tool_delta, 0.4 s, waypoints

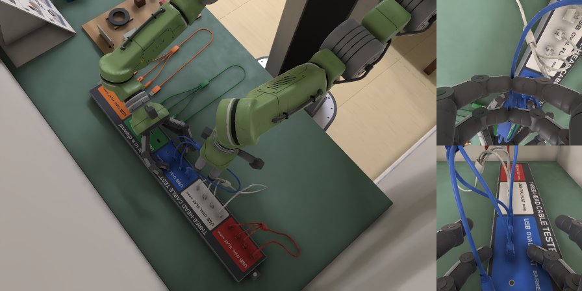R -48 925 321, 58 38 -73, -78 -2 -63, 86, tips 18 -45 146, 18 57 147, -18 28 147, -18 -28 146. L 41 851 294, -13 99 7, -50 0 -87, 0, tips 18 8 131, 18 -5 132, -18 -7 132, -18 7 132. Base. Camera 980, 6 93 36, 100 -6 0

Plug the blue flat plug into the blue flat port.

R516502492500500500501t500500500i500500500m500500500r500500500 L500500500t500491494i500514491m500514491r500486491 B500500500
